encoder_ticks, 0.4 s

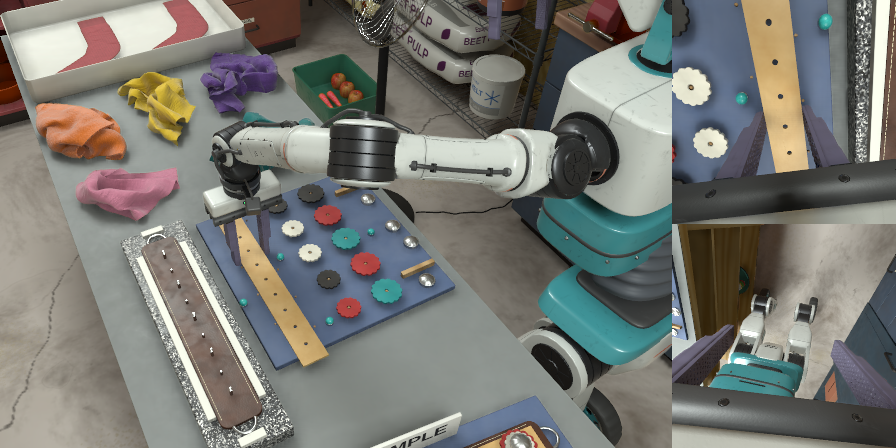R joints 118 22 -96 74 -47 105 -122, 425 -85 280, -29 12 -95, -2 -99 -12, 128. L joints -33 114 2 81 118 -62 167, 399 581 24, 0 0 -100, 9 100 0, 47. Torso joints 356. Base. Camera -373 910 923, 59 -40 -71, -56 -83 0
3393,2300,954,2894,1508,3246,655,128,1672,3341,2065,2973,3389,1342,3944,47,356,0,0,2048

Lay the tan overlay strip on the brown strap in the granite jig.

3393,2301,954,2895,1508,3246,655,128,1690,3341,2058,2975,3387,1331,3945,43,356,0,0,2048
